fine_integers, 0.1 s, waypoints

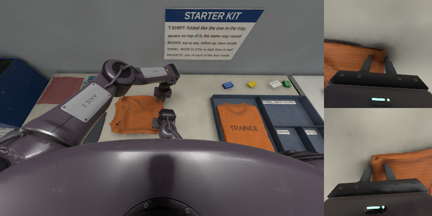R 316 15 18, 0 18 -98, 1 98 18, 36. L 528 13 18, 0 18 -98, 0 -98 -18, 36. Base. Head 0 63. Camera 118 0 700, 45 0 -89, 0 -100 0
31566,1545,1790,-109,-31258,-2896,3613,52823,1294,1830,-29570,59,49,3609,0,0,0,-10,10998

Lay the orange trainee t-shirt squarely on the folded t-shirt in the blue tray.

31547,1720,1732,-72,-31228,-3142,2642,52757,1531,1715,-29411,62,68,2819,-11,21,1,7,10994
